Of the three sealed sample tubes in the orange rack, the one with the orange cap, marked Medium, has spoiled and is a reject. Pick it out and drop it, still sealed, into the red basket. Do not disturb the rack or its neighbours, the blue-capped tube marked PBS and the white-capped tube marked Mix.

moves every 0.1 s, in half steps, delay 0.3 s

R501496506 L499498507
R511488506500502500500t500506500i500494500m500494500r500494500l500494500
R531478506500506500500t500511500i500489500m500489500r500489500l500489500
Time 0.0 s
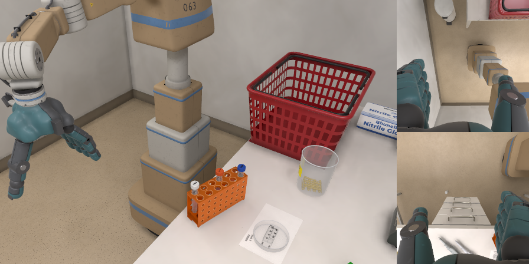C535 R413628397499600500556500583156t500404681i543593684m514593684r486593684l457593684e408559479 L582557643500600500444500417156t500597680i543407683m514407683r486407683l457407683e545492717

R553464508502508499500t500511500i500489500m500489500r500489500l500489500 L499500507
R572454511502510499500t500510499i500489500m500489500r500489500l500489500
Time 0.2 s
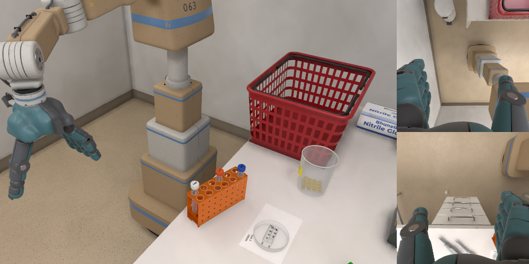C535 R413628397499600501556500583156t500404681i543593684m514593684r486593684l457593684e408559479 L582557643500600500444501417156t500597680i543407683m514407683r486407683l457407683e545492717

R583450512502512499500t500509499i500489500m500489500r500489500l500489500
R591446514501514497500t500510499i500489499m500489499r500489499l500489499
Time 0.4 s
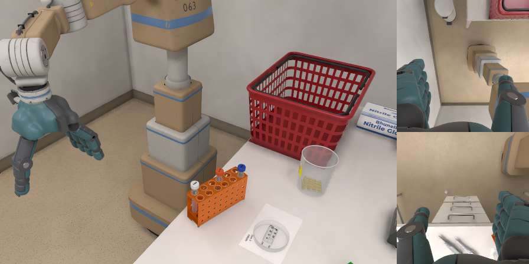C535 R418625397499600501558500581148t500411682i543585684m514585684r486585684l457585684e408559479 L582557643500600501444501417156t500597680i543407683m514407683r486407683l457407683e544492717

R596446516501514497500t500510499i500490499m500490499r500490499l500490499
R597450519499516498500t500510500i500489500m500489500r500489500l500489500
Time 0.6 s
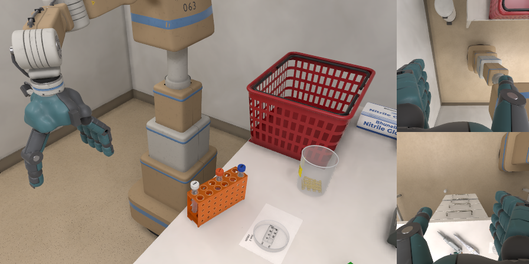C535 R426620397500600501561499579136t500416681i543579684m514579684r486579684l457579684e410558478 L582557643500600501444501417156t500597680i543407683m514407683r486407683l457407683e545492717

R598458521498516496500t500511500i500488500m500488500r500488500l500488500
R599464523498516496500t500511500i500488500m500488500r500488500l500488500
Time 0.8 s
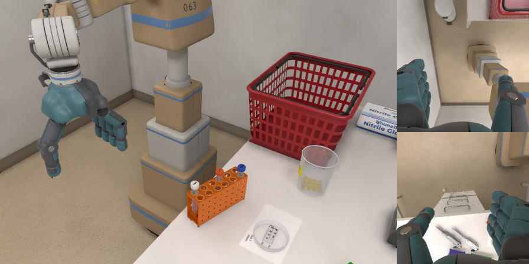C535 R436615398500600502566499575124t500422681i543572684m514572684r486572684l457572684e412557477 L582558643500600501444501417156t500597680i543407683m514407683r486407683l457407683e544492717

R602476526500516496500t500511500i500488500m500488500r500488500l500488500
R607488526499516494500t500511500i500488500m500488500r500488500l500488500
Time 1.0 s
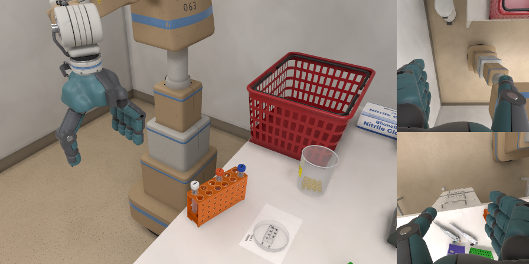C535 R447610400501600501570499571113t500427681i543566684m514566684r486566684l457566684e416558476 L582557643500600501444501417156t500597680i543407683m514407683r486407683l457407683e544492717

R605500527499516494500t500511500i500488500m500488500r500488500l500488500
R601512529499518492500t500511500i500488500m500488500r500488500l500488500
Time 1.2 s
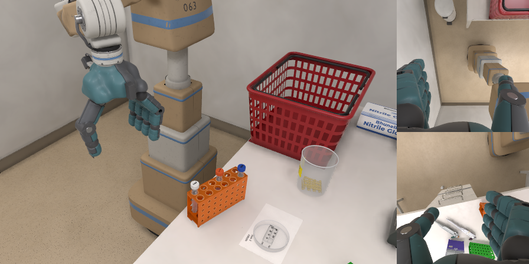C535 R458607402502600500575499566099t500433681i543558684m514558684r486558684l457558684e419559474 L582557643500600501444501417156t500597680i543407683m514407683r486407683l457407683e544492717

R601524529499518492500t500511500i500488500m500488500r500488500l500488500
R597532528500518489500t500511500i500490500m500490500r500490500l500490500
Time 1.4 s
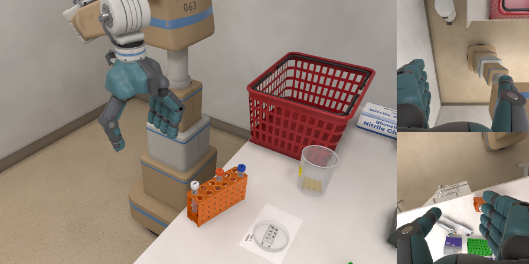C535 R470606404504600499579498562087t500438681i543551684m514551684r486551684l457551684e425562473 L582557643500600501444501417156t500597680i543407683m514407683r486407683l457407683e544492717

R595538529499516487500t500512500i500495500m500495500r500495500l500495500
R595542529499516487500t500512500i500496500m500496500r500496500l500496500
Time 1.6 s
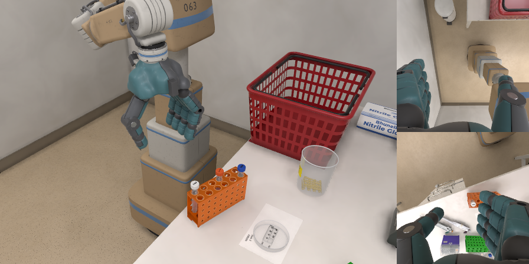C535 R482609407506600499583496556074t500444681i543544684m514544684r486544684l457544684e430566472 L582557643500600501444501417156t500597680i543407683m514407683r486407683l457407683e544491717

R586540529500516489500t500501500i500499500m500499500r500499500l500499500
R574534525500516489500t500509498i500494499m500494499r500494499l500494499
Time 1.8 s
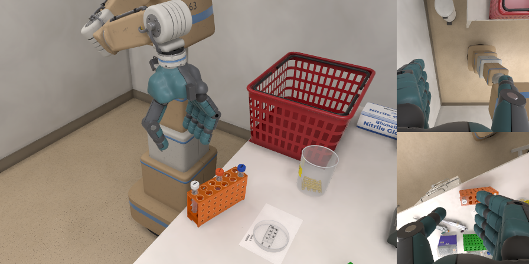C535 R492613410509600498586493550063t500449681i543538684m514538684r486538684l457538684e435571472 L582557643500600501444501417156t500597680i543407683m514407683r486407683l457407683e544492717

R556526520499512492500t500503500i500499500m500499500r500499500l500499500
R539518516499508494500t500505500
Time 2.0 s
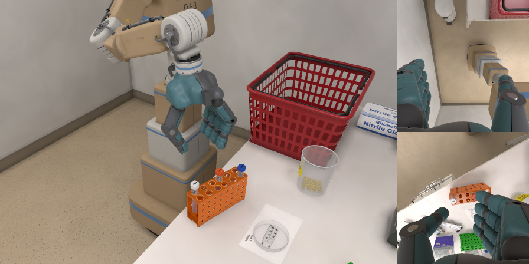C535 R503618412513599497589489544055t500455681i543537684m514537684r486537684l457537684e440576473 L582557643500600501444501417156t500597680i543407683m514407683r486407683l457407683e544492717

R523508512499504494500t500509498i500497499m500497499r500497499l500497499
R508500508t500518495i500493498m500493498r500493498l500493498
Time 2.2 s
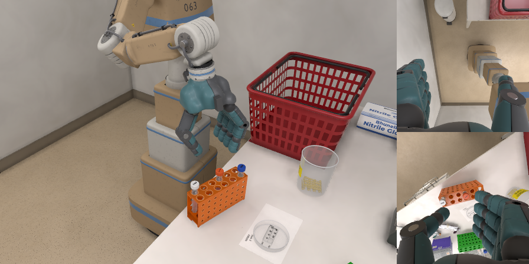C535 R511622415516599496591487539052t500457680i543535683m514535683r486535683l457535683e444581474 L582557643500600501444501417156t500597680i543407683m514407683r486407683l457407683e544492717

Rt500501500i500501500m500501500r500501500l500501500
R499496503500500500500
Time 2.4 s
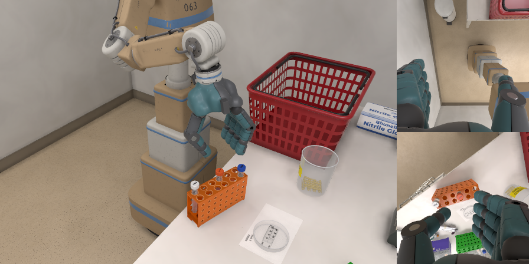C535 R515624416518598495592485537049t500459680i543535684m514535684r486535684l457535684e446583475 L582557643500600501444501417156t500597680i543407683m514407683r486407683l457407683e544492717

hold
Rt500498502i500501501m500501501r500501501l500501501
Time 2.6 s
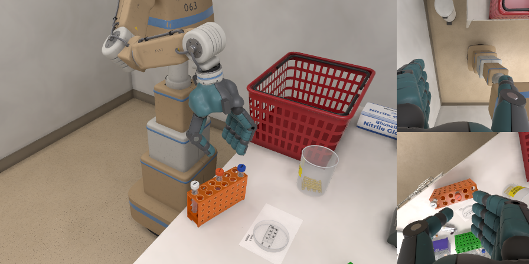C535 R515624416519598495592484537037t500467678i543531682m514531682r486531682l457531682e446584475 L582557643500600501444501417156t500597680i543407683m514407683r486407683l457407683e544492717

R497508503t500504500i500496500m500496500r500496500l500496500
R496526502t500504500i500495500m500495500r500495500l500495500
